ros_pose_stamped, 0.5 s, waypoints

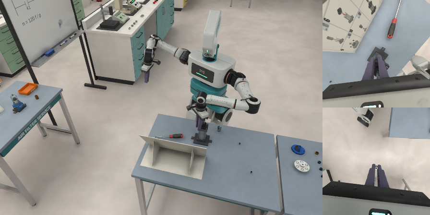R 374 -373 260, 5 -13 -99, 92 39 0, 9. L 415 201 163, 0 0 -100, -35 -94 0, 14. Base. Camera 1393 860 1348, -52 -55 -65, -71 71 -3
right_pose: {position: {x: 0.3745, y: -0.3729, z: 0.2601}, orientation: {x: 0.550, y: 0.832, z: -0.039, w: 0.057}}
right_gripper: {position: 0.0090}
left_pose: {position: {x: 0.4152, y: 0.2007, z: 0.1628}, orientation: {x: 0.984, y: -0.178, z: 0.001, w: 0.001}}
left_gripper: {position: 0.0139}
base: {forward: 0.0000, left: 0.0000, turn_left: 0.000}

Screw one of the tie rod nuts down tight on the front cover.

right_pose: {position: {x: 0.3743, y: -0.3728, z: 0.2602}, orientation: {x: 0.550, y: 0.832, z: -0.039, w: 0.057}}
right_gripper: {position: 0.0004}
left_pose: {position: {x: 0.4147, y: 0.2094, z: 0.1630}, orientation: {x: 0.955, y: 0.295, z: 0.001, w: 0.000}}
left_gripper: {position: 0.0000}
base: {forward: -0.0001, left: 0.0000, turn_left: 0.000}
